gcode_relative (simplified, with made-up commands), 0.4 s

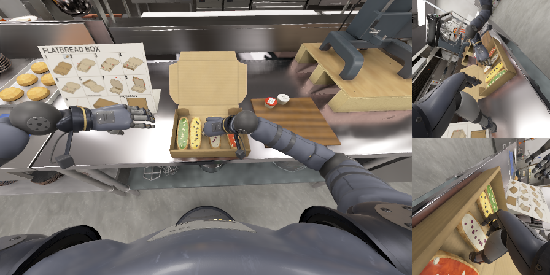R 482 -66 20, 54 -12 -83, 5 99 -11, 48, tips 15 4 124, 14 90 125, 6 43 74, -10 40 64, -21 39 59. L 428 215 147, 44 -10 -89, -12 98 -17, 96, tips 15 12 123, 21 -101 126, 4 -106 126, -13 -107 121, -28 -104 102. Base. Head -4 57. Camera 119 -6 538, 54 -4 -84, -7 -100 0

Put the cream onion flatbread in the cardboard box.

T1 G91 G1 X-0.1 Y-3.0 Z8.6 A-11.8 B1.2 C0.1 S45.5
T1 M100 (thumb) 0.2 2.3 -0.1
T1 M100 (index) 1.0 -0.6 -0.3
T1 M100 (middle) 0.0 0.0 0.9
T1 M100 (ring) 0.0 -0.1 0.3
T1 M100 (little) -0.6 0.2 0.9
T2 G91 G1 X0.0 Y0.3 Z-0.1
